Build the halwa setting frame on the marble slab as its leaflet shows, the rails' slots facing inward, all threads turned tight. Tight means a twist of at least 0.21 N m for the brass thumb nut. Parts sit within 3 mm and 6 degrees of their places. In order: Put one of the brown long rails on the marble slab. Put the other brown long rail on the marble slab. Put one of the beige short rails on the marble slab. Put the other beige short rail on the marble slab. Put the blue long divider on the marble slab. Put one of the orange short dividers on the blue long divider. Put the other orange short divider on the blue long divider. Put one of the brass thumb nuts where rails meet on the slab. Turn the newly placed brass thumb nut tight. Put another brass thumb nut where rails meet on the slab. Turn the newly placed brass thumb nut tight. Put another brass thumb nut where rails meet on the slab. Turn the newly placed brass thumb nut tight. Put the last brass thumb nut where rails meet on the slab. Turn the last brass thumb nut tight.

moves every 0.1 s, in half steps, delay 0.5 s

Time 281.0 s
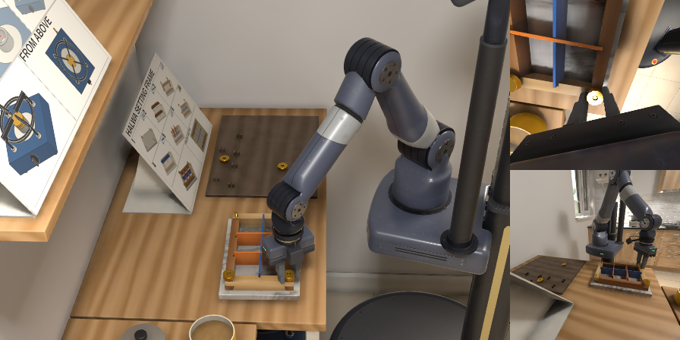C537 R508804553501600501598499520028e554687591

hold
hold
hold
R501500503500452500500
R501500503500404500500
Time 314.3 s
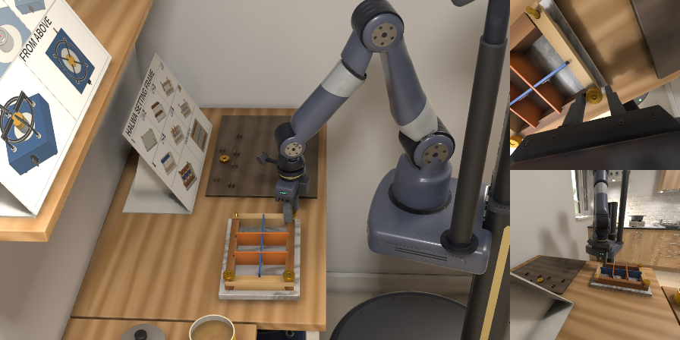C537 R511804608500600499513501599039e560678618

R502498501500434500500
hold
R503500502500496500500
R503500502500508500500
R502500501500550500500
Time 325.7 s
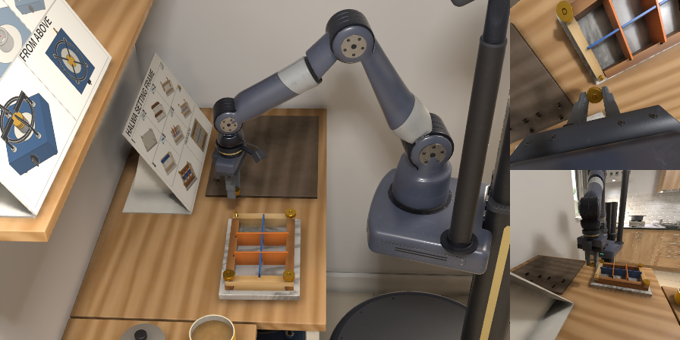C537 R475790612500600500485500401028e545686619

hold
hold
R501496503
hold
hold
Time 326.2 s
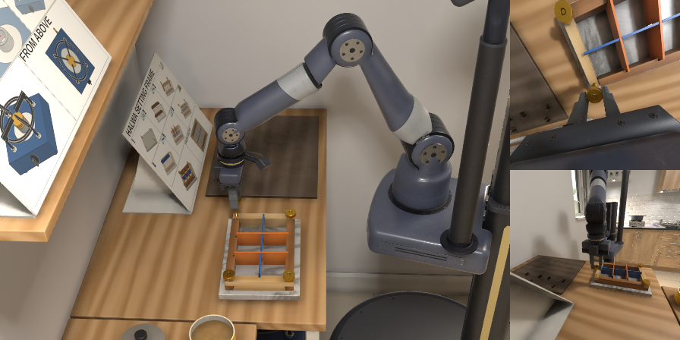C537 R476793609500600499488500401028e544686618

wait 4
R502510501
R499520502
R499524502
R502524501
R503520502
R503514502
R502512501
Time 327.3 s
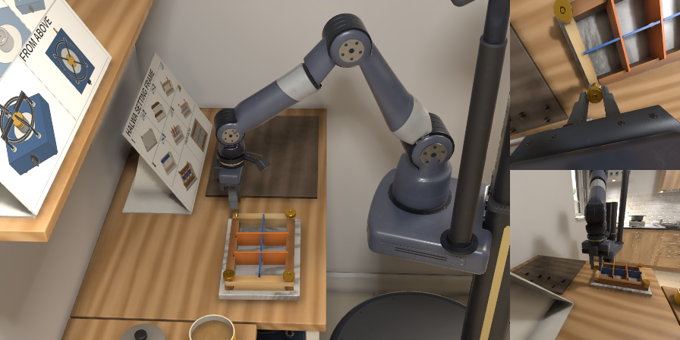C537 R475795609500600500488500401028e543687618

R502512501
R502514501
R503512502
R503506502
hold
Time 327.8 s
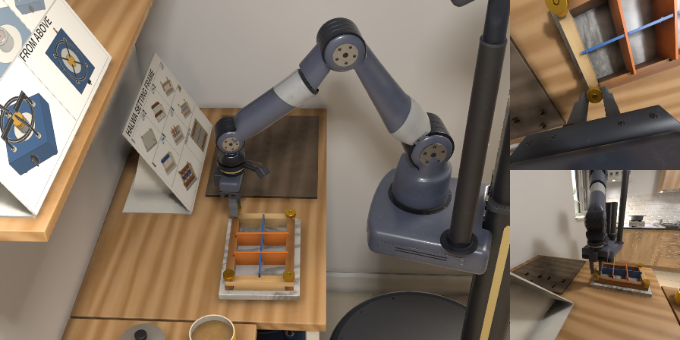C537 R475800609500600499488500401028e540689618

hold
R503502502500550500500
R505502503500600500500
R505502503500616500500
R505502503500618500500
R505502503500620500500
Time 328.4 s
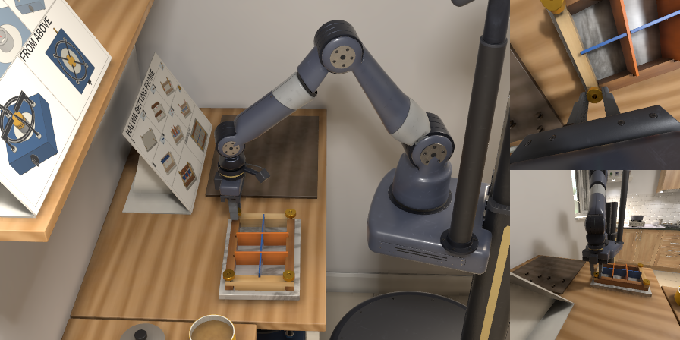C537 R475803609500600499488499401028e539690618

R505502503500620500500
R506502502500620500500
R506502502500618500500
R506502502500620500500
R504502501500620500500
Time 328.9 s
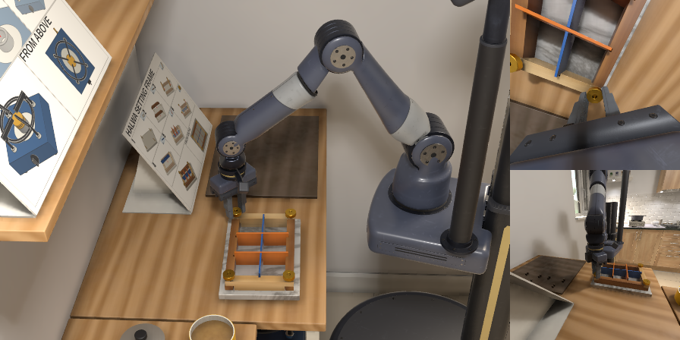C537 R475803609500600499409500459028e539690618

R504502501498620499500
R504502501498618499500
R504502501500620500500
R504502501498620499500
R504502501498620499500
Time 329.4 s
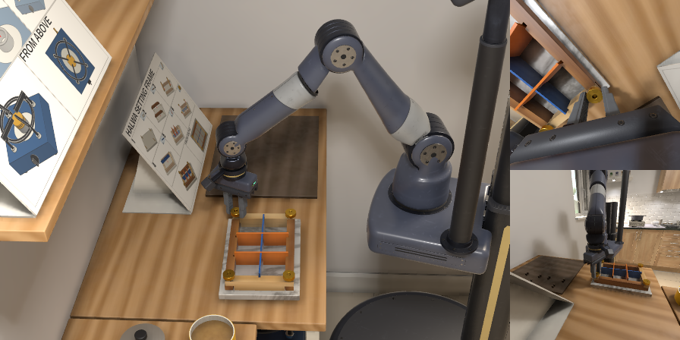C537 R476803609500600500424500565028e539690618

R504502501498620499500
R503502499498620499500
R503502499498620499500
R502502501500622500500
R502502501500620500500
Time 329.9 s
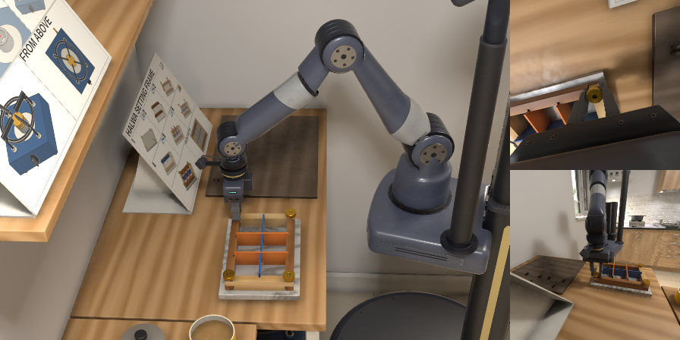C537 R476803609500600499525501597028e539690618

R502502501500618500500
R502502501500620500500
R503502502500620500500
R503502502500618500500
R502502504500618500500
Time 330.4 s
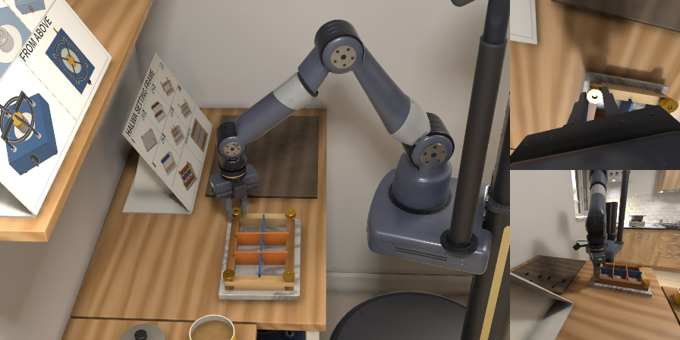C537 R475803609500600499598500520028e539690617

R502502504500612500511
R503502502500570500500
R503500502500526500500
R502498501
hold
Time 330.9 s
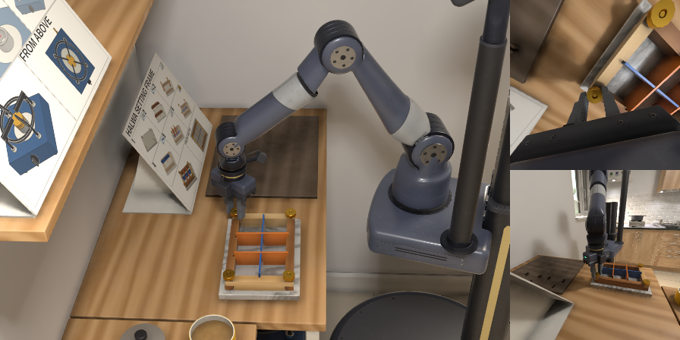C537 R475803609500600500560500420028e539690617

hold
hold
R503500502500454500500
R504502501500408500500
R504502501500390500500
R503500502500390500500
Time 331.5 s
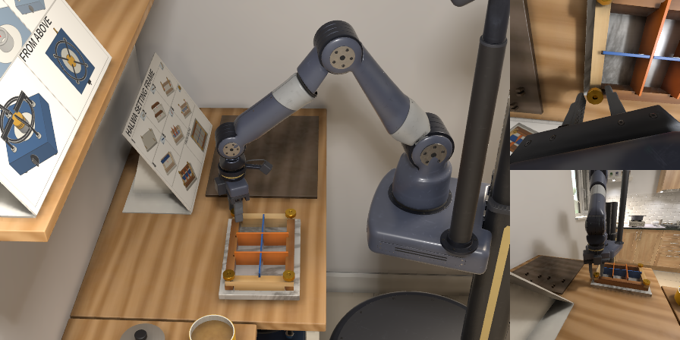C537 R475803609500600500533500405039e539690617

R502498501498390499500
R502498501498390499500
R502498501500390500500
R502498501499388502500
R502498501500388500500
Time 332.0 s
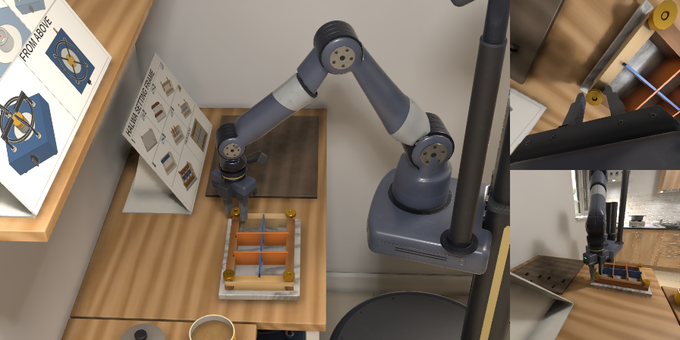C537 R476804609500600500589500454039e539690617

R503500502500390500500
R502500501498390499500
R502498501498390499500
R502498501500392500500
R502498501500390500500
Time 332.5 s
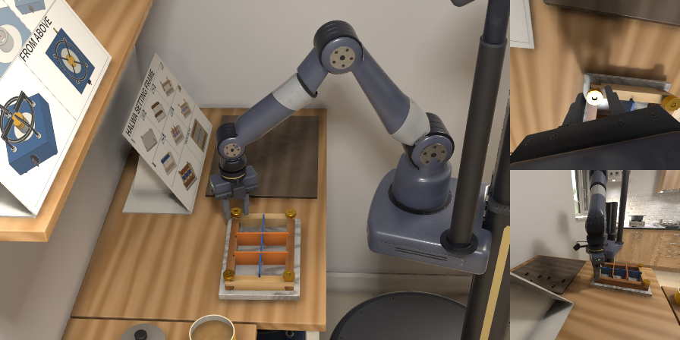C537 R476804609500600500584500554039e539690617

R502498501500390500500
R502500501499390502500
R502500501499390502500
R503498502500390500500
R503498502500390500500
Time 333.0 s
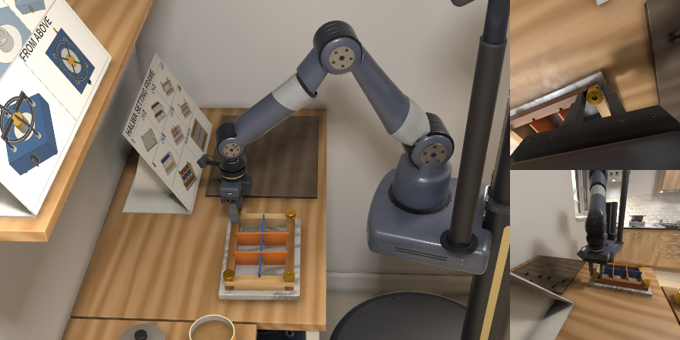C537 R476804609501600500496501600039e538690617

R502498501500390500500
R502498501500390500500
R502498501500392500500
R502498501500390500500
R502498501500390500500
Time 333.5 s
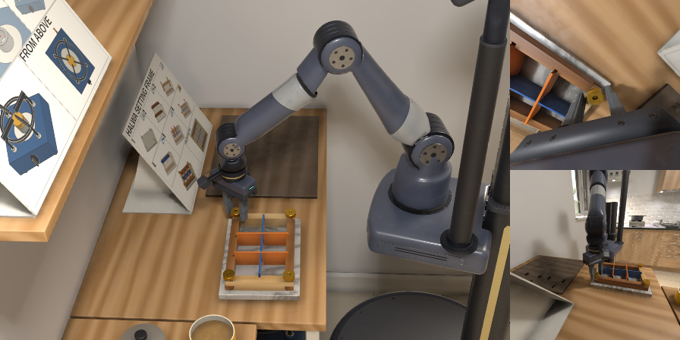C537 R476804609501600499412501547039e539690617

R502500501500390500500
R502500501499390502500
R502498501499390502500
R502498501500398500461
R502498501500436500500
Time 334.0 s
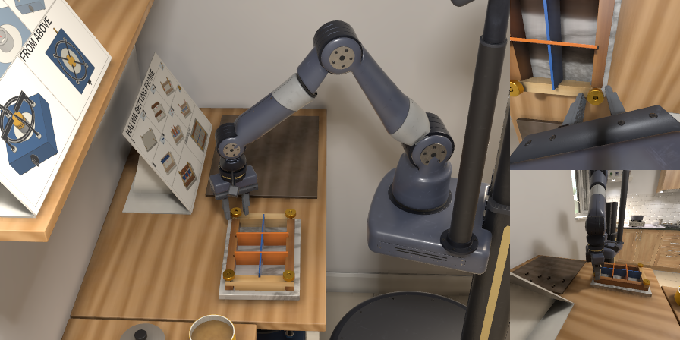C537 R476804609501600500415501448039e539690617

hold
hold
R503498502500508500500
R503498502500550500500
R503498502500596500500
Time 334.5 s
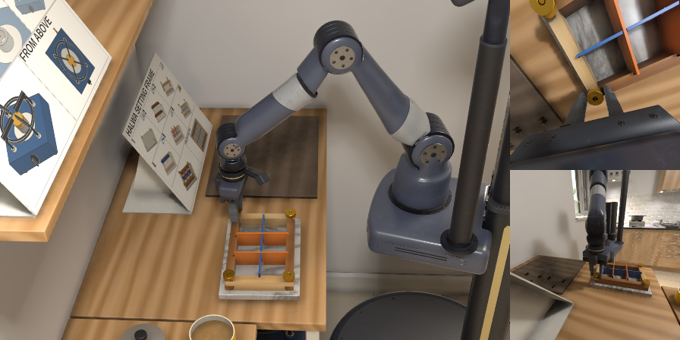C537 R476804609500600500488500401029e539690617

R503498502500616500500
R503498502500618500500
R503498502500620500500
R503498502500618500500
R503498502500618500500
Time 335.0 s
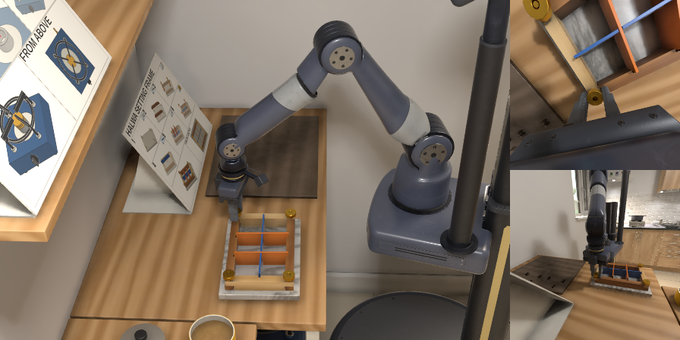C537 R476804609500600500454500411028e539690617

R503498502500620500500
R503498502500620500500
R503498502500620500500
R505498503500618500500
R505498503500620500500
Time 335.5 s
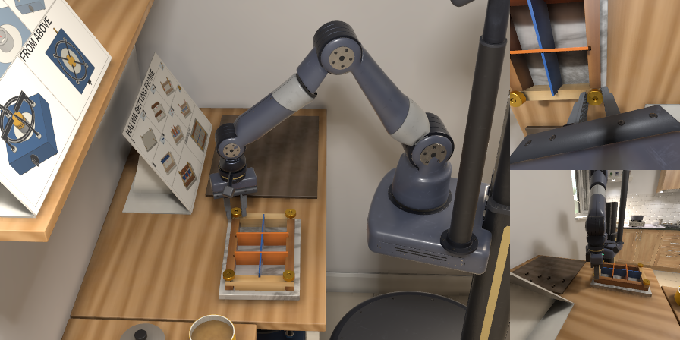C537 R475804609501600500400501502028e538690617

R505498503501618498500
R505496503501618498500
R503496502500618500500
R504496501500620500500
R504496501500620500500
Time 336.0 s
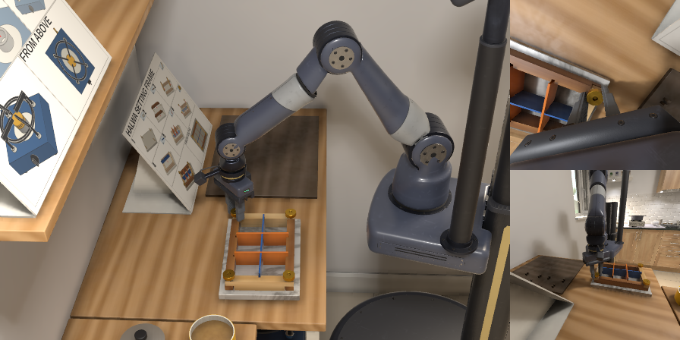C537 R475804609500600499459501591028e538690618

R504496501500618500500
R504496501500618500500
R504496501500618500500
R504496501500618500500
R504496501500620500500
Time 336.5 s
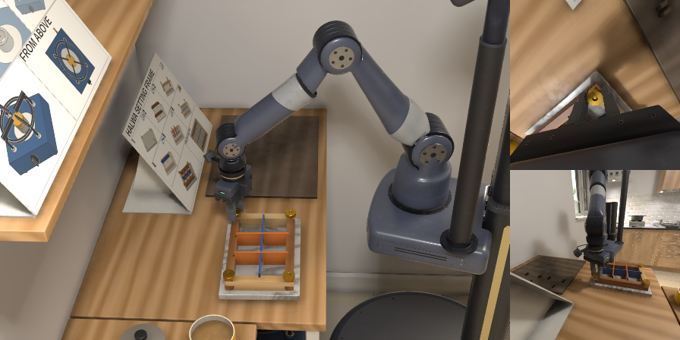C537 R475804609500600499565500576028e538690618

R504496501500618500500
R503496502500620500500
R503496502500620500500
R503496502500612500511
R503496502500568500500
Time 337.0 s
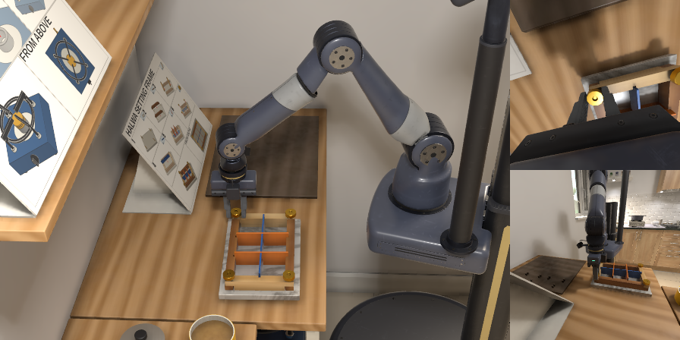C537 R475804609500600499597500476028e539690618

R502496501500524500500
hold
hold
hold
R503498499500450500500
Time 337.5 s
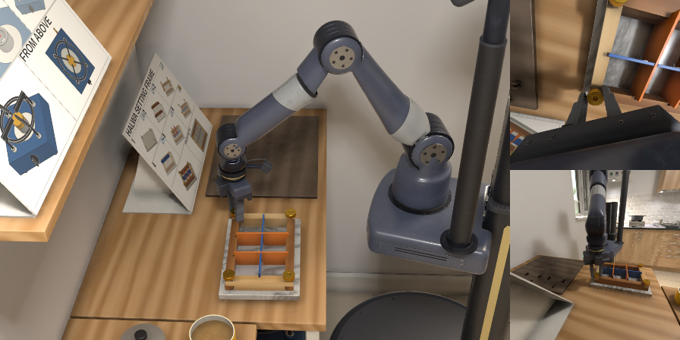C537 R476804609500600500535500406039e539690617

R503498499500400500500
R503498502500384500500
R503498502498382499500
R502498501498380499500
R502500501500382500500
R502500501500382500500
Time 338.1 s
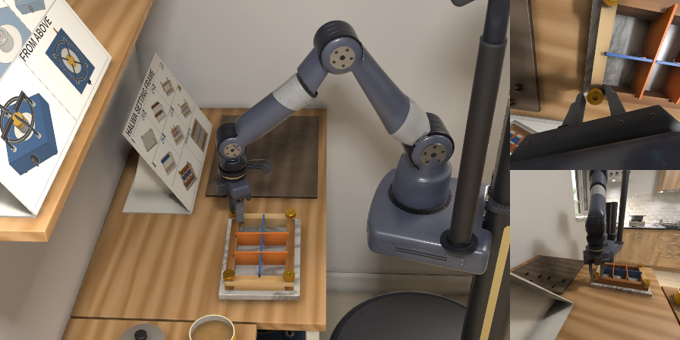C537 R476804609500600500556500417039e539690617

R502498501500380500500
R502498501499382502500
R502498501500380500500
R502498501500382500500
R502498501498382499500
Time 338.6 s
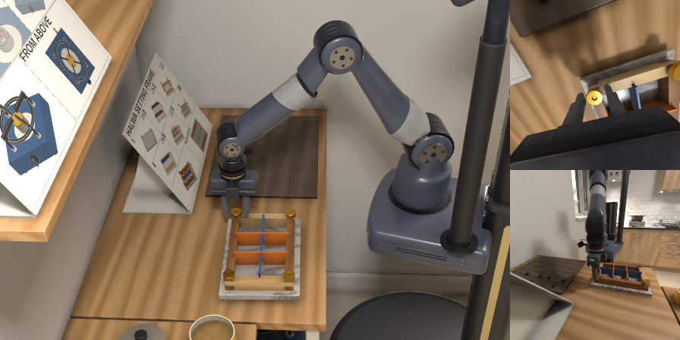C537 R476804609501600500599499514039e539690617

R503498502500382500500
R502500501500382500500
R502498501500382500500
R502498501500382500500
R502498501500380500500
